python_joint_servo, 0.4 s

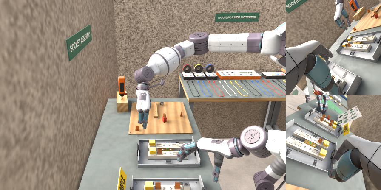R joints 104 26 -101 74 119 -49 -52, 787 25 960, 0 0 -100, 7 100 0, 8, tips 21 39 153, 23 78 155, 9 55 92. L joints 62 89 -70 131 25 -26 50, 557 345 971, 32 -4 -95, -84 45 -30, 119, tips 21 14 152, 30 -130 154, 6 -130 154. Torso joints 514. Base. Camera 698 1068 1592, 9 -91 -41, -100 -9 -1
right.servo_j([1.812, 0.454, -1.766, 1.292, 2.078, -0.859, -0.905])
right.gripper.move(0.008)
right.move_thumb(0.021, 0.039, 0.153)
right.move_index(0.023, 0.078, 0.155)
right.move_middle(0.009, 0.055, 0.092)
left.servo_j([1.084, 1.560, -1.225, 2.284, 0.440, -0.452, 0.865])
left.gripper.move(0.119)
left.move_thumb(0.021, 0.014, 0.152)
left.move_index(0.030, -0.130, 0.154)
left.move_middle(0.006, -0.130, 0.154)
torso.move(0.514)
base.move(0.000, 0.000, 0.000)

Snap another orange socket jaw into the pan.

right.servo_j([1.772, 0.484, -1.703, 1.122, 2.132, -0.982, -1.071])
right.gripper.move(0.007)
right.move_index(0.023, 0.079, 0.155)
right.move_middle(0.009, 0.055, 0.093)
left.servo_j([1.084, 1.561, -1.224, 2.285, 0.442, -0.452, 0.864])
